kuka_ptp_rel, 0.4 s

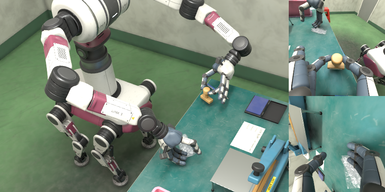R joints 112 48 49 85 -103 -18 -149, 741 -313 44, 60 22 -77, -72 -26 -64, 55, tips 0 -37 145, 23 35 147, 0 36 146, -23 35 147. L joints 84 14 102 39 -47 -81 -7, 657 1 81, -30 -81 -50, -94 34 0, 23, tips 0 21 144, 23 -87 141, 0 -19 146, -23 -84 143. Torso joints 145. Camera 1226 -1113 1268, -46 56 -69, 83 54 -12

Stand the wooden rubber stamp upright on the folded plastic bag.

R: GRIP(54.9)
L: PTP_REL {A1 -0.25, A2 0.42, A3 0.47, A4 1.45, A5 -0.52, A6 0.97, A7 1.09}
L: GRIP(7.7)
L: SET_ring({ring_x 0.0, ring_y 1.4, ring_z 0.7})
